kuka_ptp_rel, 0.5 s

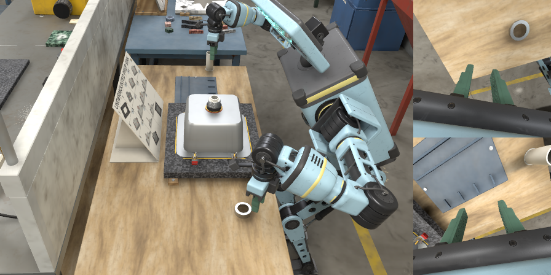R joints 134 78 -86 104 -84 104 42, 454 -463 178, 0 0 -100, -26 -97 0, 55. L joints 149 92 -95 116 99 -109 -6, 371 486 190, 0 0 -100, -53 -85 0, 31. Torso joints 316. Base. Camera 580 1259 1076, -5 -77 -63, -100 4 3

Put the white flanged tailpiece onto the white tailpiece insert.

R: PTP_REL {A1 -5.22, A2 4.89, A3 1.19, A4 -18.72, A5 -5.72, A6 -2.76, A7 -23.95}
